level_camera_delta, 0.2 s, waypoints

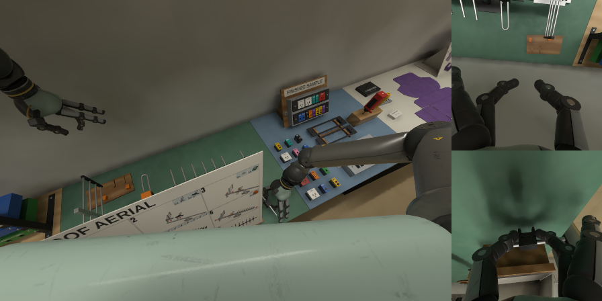R 207 809 207, -28 92 -26, 54 -7 -84, 26, tips 0 -23 145, 23 93 137, 0 21 146, -23 93 137. L -507 435 348, 0 100 0, -91 0 -42, 26, tips 0 22 145, 23 -102 129, 0 -21 146, -23 -103 129. Base. Camera 847, 0 85 52, 100 0 0

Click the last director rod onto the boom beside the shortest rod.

R508503505500500500485t500504499i500499500m500495498r500498502 L500500500500500500501t500500500i500501500m500500500r500501501 B500500500
